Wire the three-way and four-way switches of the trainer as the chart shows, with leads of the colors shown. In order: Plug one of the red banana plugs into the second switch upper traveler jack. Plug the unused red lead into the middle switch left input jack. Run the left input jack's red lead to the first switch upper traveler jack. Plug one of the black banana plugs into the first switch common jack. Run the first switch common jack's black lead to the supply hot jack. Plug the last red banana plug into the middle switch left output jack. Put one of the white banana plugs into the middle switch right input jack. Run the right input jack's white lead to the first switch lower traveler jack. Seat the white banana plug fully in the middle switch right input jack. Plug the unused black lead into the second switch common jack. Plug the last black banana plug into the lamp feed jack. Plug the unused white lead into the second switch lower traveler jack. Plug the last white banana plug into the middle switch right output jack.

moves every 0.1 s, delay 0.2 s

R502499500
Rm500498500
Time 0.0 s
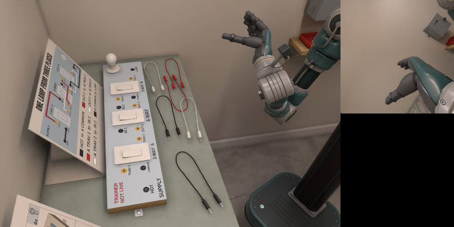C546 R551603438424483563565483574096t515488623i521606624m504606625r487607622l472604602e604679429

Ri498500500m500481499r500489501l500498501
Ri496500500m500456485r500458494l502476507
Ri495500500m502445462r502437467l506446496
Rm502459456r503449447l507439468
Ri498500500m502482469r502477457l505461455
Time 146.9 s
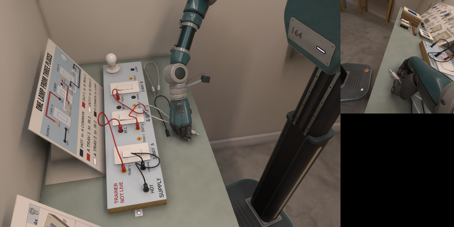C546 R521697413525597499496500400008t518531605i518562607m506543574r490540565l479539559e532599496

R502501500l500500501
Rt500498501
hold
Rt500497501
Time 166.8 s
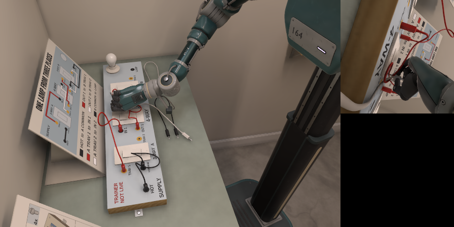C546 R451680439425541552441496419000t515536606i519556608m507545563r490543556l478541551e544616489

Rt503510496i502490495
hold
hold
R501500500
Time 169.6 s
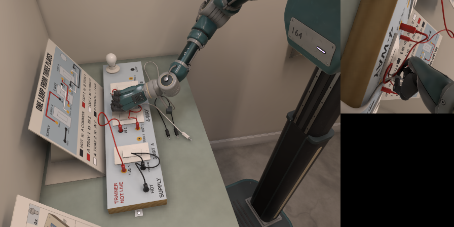C546 R451679439425541553441497419000t516536606i520556608m507545562r490543556l478541551e544616489

R500501499i500495497
R502503499m500500501
R502503499t501505498
R503503500
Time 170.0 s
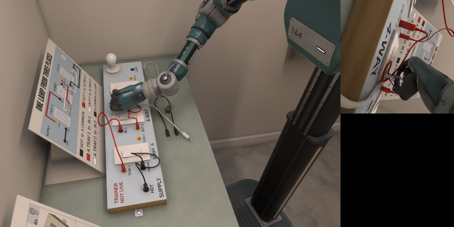C546 R450679439425541553441497419000t517535606i518556608m507545562r490543556l478541551e544616489

Rt502506497i501494497
Rt502505498i501495498
Ri501494497
Rt502507497
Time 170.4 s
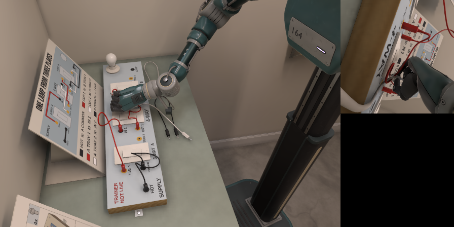C546 R450680439425541553441497419000t516535606i518556608m507545563r490543556l478541551e544616488

R502500499t502508496i502492495
R504500499499501501500t502509496i502491495m500500499
R505501499498501502500t502510496
R506501499498501502500t502510495i501490494e501500501
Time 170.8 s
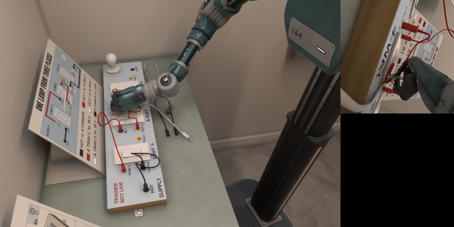C546 R451680439425541553441496419000t516536606i519556608m507545563r490543556l478541551e544617488

R505501499
R503501499499500500500
hold
hold
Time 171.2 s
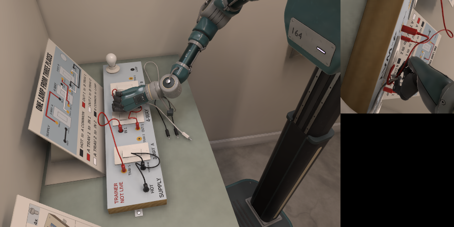C546 R452681439425540553440493420000t516536606i518556608m507545562r490543556l478541551e544617488

hold
R500501501t503512494i503488493m500500501
R498502502t504518489i504482488
R498503502t504521487i504480486
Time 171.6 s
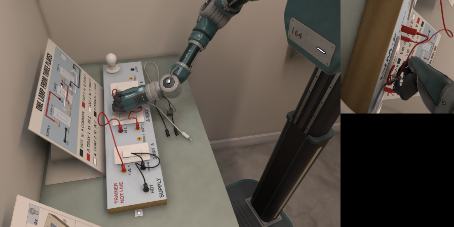C546 R452681439425541552440493420000t516536606i518556608m507545563r490543556l478541551e544617488

R501505501
R503505500
R505506500i504480486m500501499
R505504500
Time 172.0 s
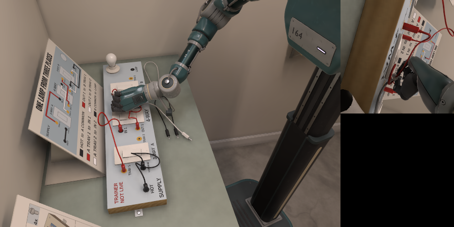C546 R451682439425541552440493420000t515537606i519556608m507545563r490543556l478541551e544617488

hold
hold
hold
R503504501
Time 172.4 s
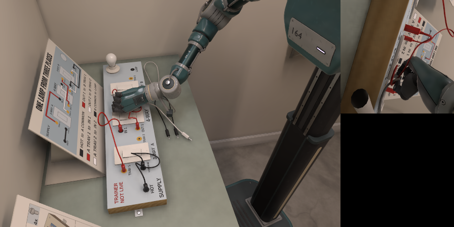C546 R452682439425541552440492420000t515537606i519556608m507546562r490543556l478541551e545617488

R503505502
hold
R503504502
hold
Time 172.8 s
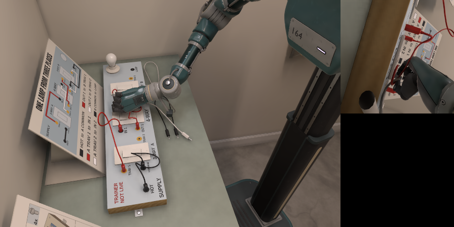C546 R452682439425541552440492420000t515537606i519556608m507546562r490543556l478541551e545617488

hold
R503506502
R504507502
R505509502
R506512503
R506513503
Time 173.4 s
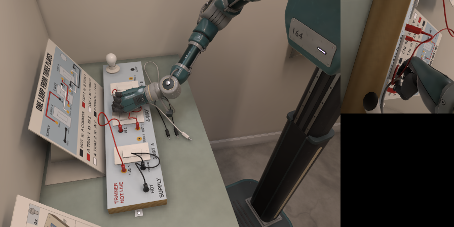C546 R452683439425541552440492420000t515537605i519556608m507546562r490543556l478541551e545618488

R507514503
hold
hold
hold
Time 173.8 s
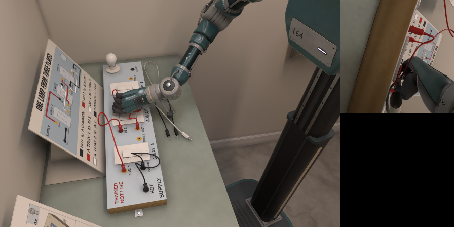C546 R452684439425540552440491420000t513538605i518557608m507546562r490543556l478541551e545618487

hold
R504503501t506516491i504481488
R502497499t506514492i504483490
R501497499t505512493i503485491
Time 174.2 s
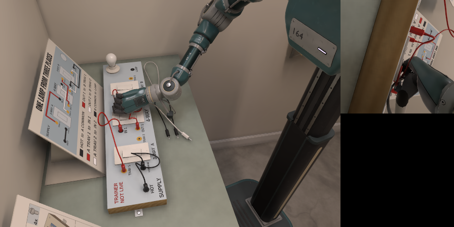C546 R452684439425541552440491420000t513538605i518557608m507546562r490543556l478541551e545618487

Rt504511494i503486492
R502498500i503487493
Rt503510495i502488493
hold
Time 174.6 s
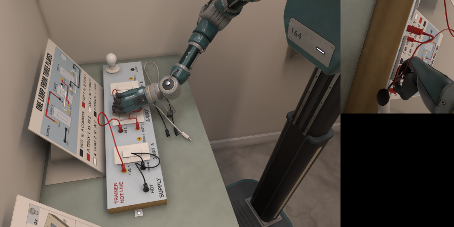C546 R452683439425541552440493420000t515537606i518557608m507546562r490543556l478541551e545618488

Rt502505497i501493495m500499503r500499502l500500501
Rt501497500i497501497m500499506r500497504l500499503
Rt500491502i496508499m500498508r500498506l500499505
Rt501491502i499509500m500500506l500499504
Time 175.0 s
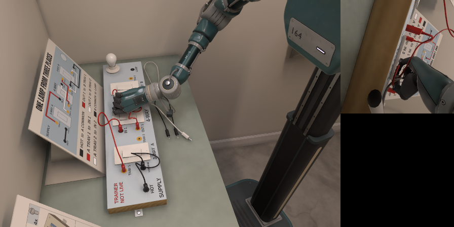C546 R452683439425541552440493420000t517537606i521558609m507545564r490542557l478541552e545618488

Rt500491502i498509500m500500506r500500503
Rt501494500i499503500r500500502l500500502
Rr500500502
R501499499t501498499r500500502l500500502
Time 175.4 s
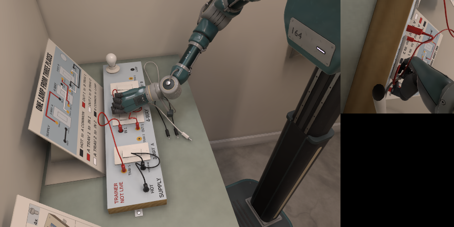C546 R452683439425541552440493420014t517527607i518568608m507544573r490540563l478540556e545618488

R504497497r500500502
R508494495t500500499
R514492491499500499500t500501500l501499501
R518491488498500497500l501499501
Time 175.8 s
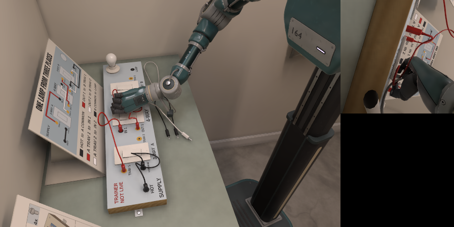C546 R453683439425541552440493420016t518525606i518567608m507544574r490540565l478540558e545617488

R520489487496500494500t500502500
R519485487494500492500
R516481489493500491500
R512480492494500491500
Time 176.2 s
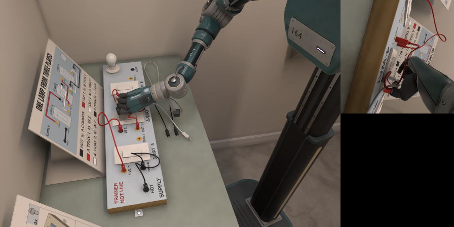C546 R460679434428548550440493420014t518526606i518567608m507544574r490540566l479539559e547615491

R507487496496500494500
R503495498
hold
hold
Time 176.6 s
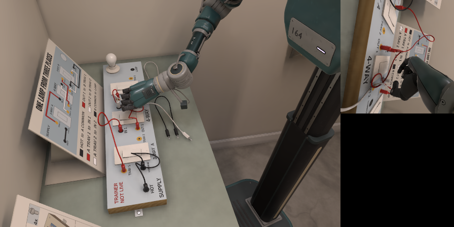C546 R464673431434559546439494421014t518527606i518567608m507544574r490540566l479539559e545610495

hold
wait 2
R506495499
R513490498498500499500
R524484496494499497500
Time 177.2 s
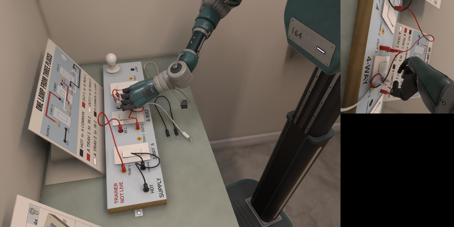C546 R464672431434559546439494421014t518527606i518567608m507544574r490540566l479539559e545610495

R534481495489498494500
R540487492482498488500e503467522
R542497490476498483500e501464521
R541506489473499478500e501467517
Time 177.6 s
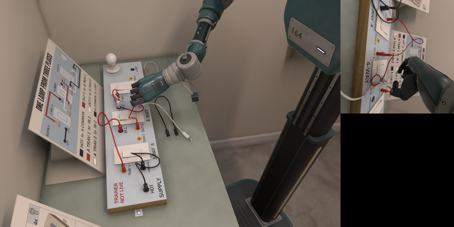C546 R477667428439571534440486421014t518527606i518567608m507544574r490540566l479539559e547601502

R540512488474499475500
R538514487477501472500
R538514487480503471500
R537514487483504470500
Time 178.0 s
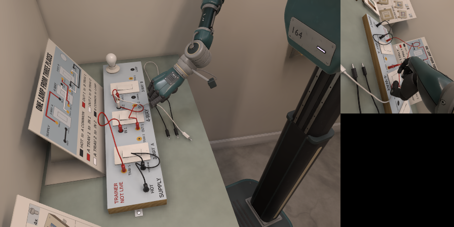C546 R494672422468595502434479427014t518527606i518567608m507544574r490540566l479539559e547590508

R535516488487505471500
R527523490492505476500
R520530493495504482500
R512527495498502489500
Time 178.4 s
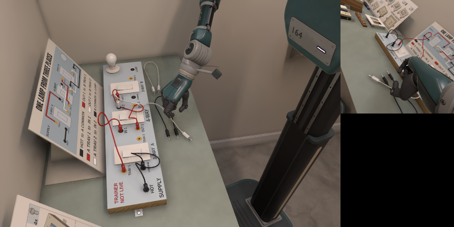C546 R510679417506598484424494435014t518527606i518567608m507544574r490540566l479539559e545589507

R505519498
R501509499
R501503499500500500500
R501500500
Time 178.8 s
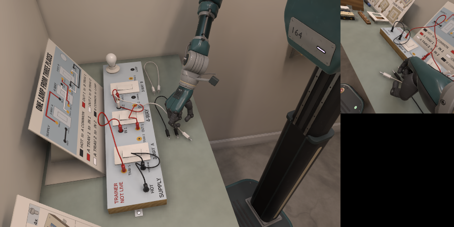C546 R513688415516597482423501437014t518527606i518567608m507544574r490540566l479539559e544594505

hold
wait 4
R503506493501500502500
R505513488503499503500
R506517485503498503500
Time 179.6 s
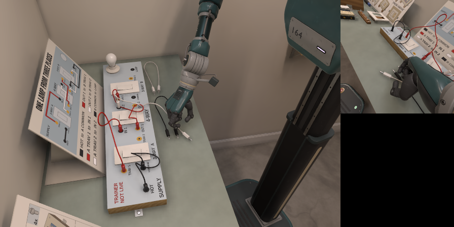C546 R513688415516597482423501437014t518527606i518567608m507544574r490540566l479539559e545596504

R504517487503498503500
R503516492
R502511496
R501505498
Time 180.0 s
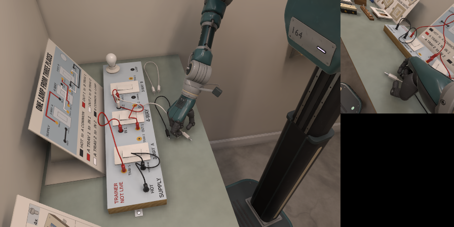C546 R515695410512598486424500435014t518527606i518567608m507544574r490540566l479539559e548605500

hold
hold
hold
hold
R500500500
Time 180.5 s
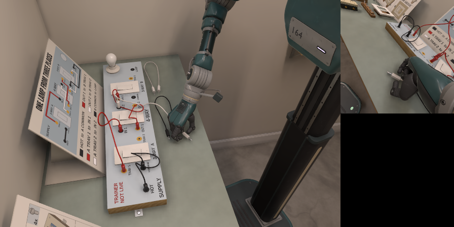C546 R515698410512598486424500435014t518527606i518567608m507544574r490540566l479539559e548606499

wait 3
Rt500504500i500495500
hold
Ri501495500
Rt500502500i501495500
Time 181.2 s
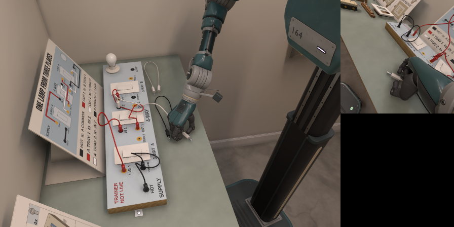C546 R515698410512598486424500435011t518529606i518565608m507544574r490540566l479539559e548606499

Rt500502500i501495500
Rt500502500i500495500
Rt500503500i500495500
Ri500497500
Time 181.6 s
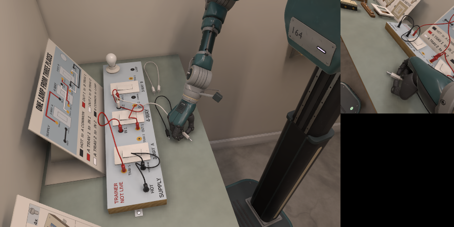C546 R515698410512598486424500435004t518532606i519558608m507544574r490540566l479539559e548606499

Rt500502499i500497498
Rt500506497i501495496m500500497r500500497l500500497
Rt501508496i502492495l501500497
Rt501508496m500500497r500500497
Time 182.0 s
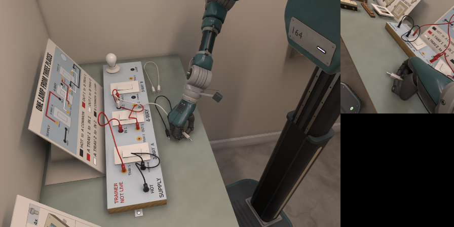C546 R515698410512598486424500435002t518533606i519556608m507544574r490540566l479539559e548606499

R501498499i501493497m500500497r500500497l501501498
R501496499t501504498i500496499m500500497l500500498
R501493500m500500497r500500497l500500498
R501490499m500500497r500500497l500500498
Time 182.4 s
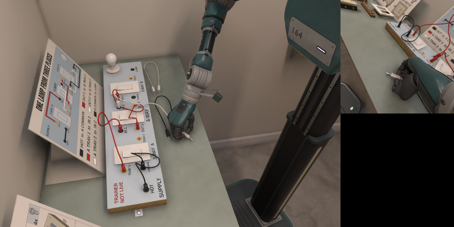C546 R515697410512598486424500435000t518534606i519555607m507544570r490540562l479540556e548605499

R501487499i501496498m500500497l500501498
R501485500m500500497r500501498l500501498
R501483500
R501482499
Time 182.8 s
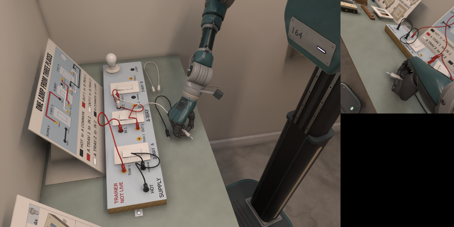C546 R515693410512598486424500435001t518534606i519556608m507544566r490540559l479540553e547602501

R501486499m500501499r499501499l500501499
R501493499
hold
hold
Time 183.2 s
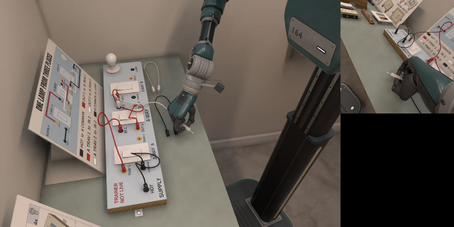C546 R515686410512598486424500435001t518534606i519556608m507545564r490541557l478541552e546599503

R501493499501501501500
R499484498502502502500
R493471497507501504500e488488502
R484461494511499507500
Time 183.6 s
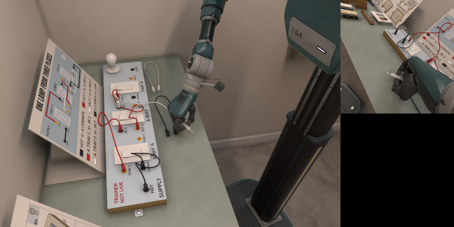C546 R515684410511599487423500436001t518534606i519556608m507545564r490541557l478542552e546598503

R472460491516498511500t500504498r500501499
R463466488521496514500t500505498i500495498
R455476486525495519500t500506497i501494497m500500499r500501499
R451486486527495523500t501507496i501493496
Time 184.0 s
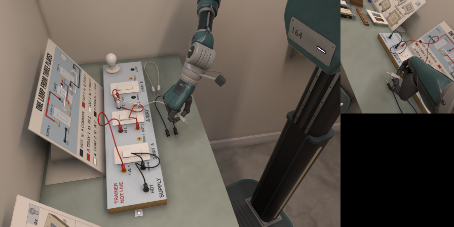C546 R506670408499600505424502435001t518534606i519556608m507545564r490542557l478542551e538599499

R450494486527496527500t501508496i501492496e480535456
R453500488525497528500t501509495
R461512492521498526500i502492496
R472523496515499520500
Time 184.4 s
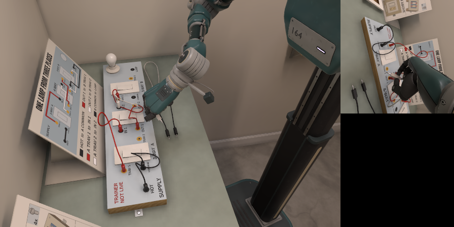C546 R484664404467586539428503431001t518535606i519555607m507545563r490542556l478542551e530614481

R483524498508499512500
R492519500503499506500
R498511501
Rt501505497i499494497r500501499l500500499
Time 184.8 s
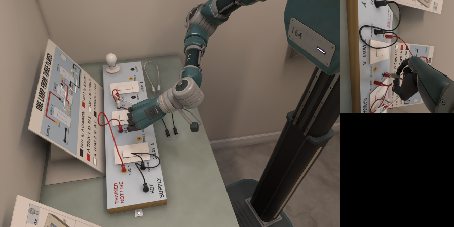C546 R472671403448567553428499431000t517535606i520555608m507545563r490542556l478542551e530620474

Rt501503499i499496499
hold
Ri501496498r500500501l501500501
Rm500500501
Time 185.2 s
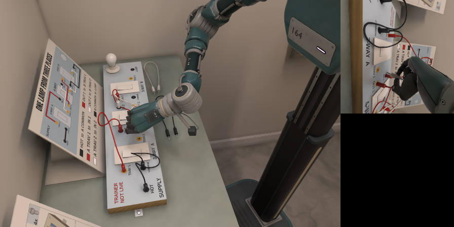C546 R472673403447566553428499431001t518534606i519556608m507545563r490543555l478542551e530620474

hold
R502499500
hold
hold
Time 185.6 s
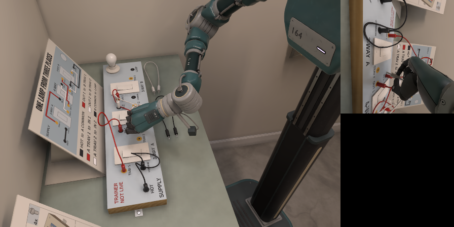C546 R472673403447566553428499431001t518534606i519556608m507545564r490543557l479542551e530620474

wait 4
R499506500499501500500
R497512501498501500500
R497516502497501500500
R498515502
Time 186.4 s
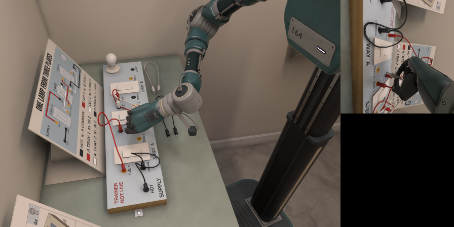C546 R471675404448567553427498431001t518534606i519556608m507545564r490543557l479542552e531621473

R500511501e499500499
R501507500
R501503499
R501501499
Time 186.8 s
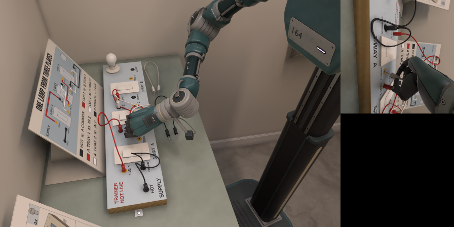C546 R470680404448568552427496432001t518534606i519556608m507545564r490543557l479542552e531622473

hold
hold
R501500500
R501501500
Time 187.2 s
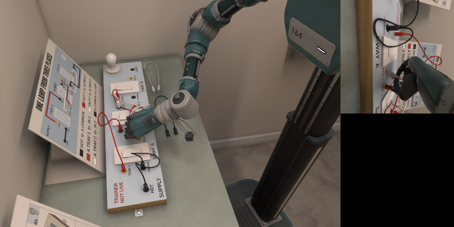C546 R470681404448568552427496432001t518534606i519556608m507545564r490543557l479542552e531622473

hold
hold
hold
R502501499
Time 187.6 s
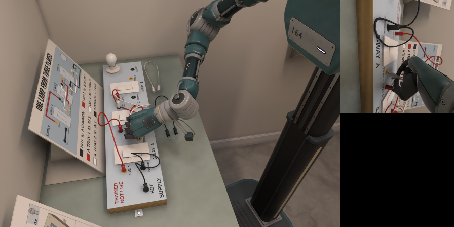C546 R470681404448568552427496432001t518534606i519556608m507545564r490543557l479542552e531622473

R503502498
R504501497502501502500
R506499495504501505500
R508499493507500509500t501504498
R509499493510500512500t502505497i501495497
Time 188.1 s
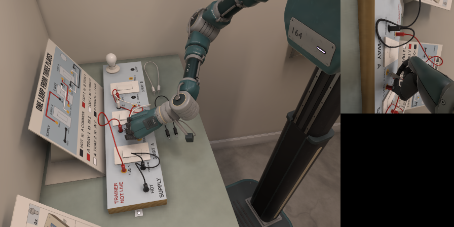C546 R471682404447566553427496432001t518534606i519556608m507545564r490543557l479542552e532623471

R510499492512501514500t501504498m500500499r500500499
R510500492512501514500t502505497
R508501495508500509500i501494497l500500499
R504500498t501507497i501493497
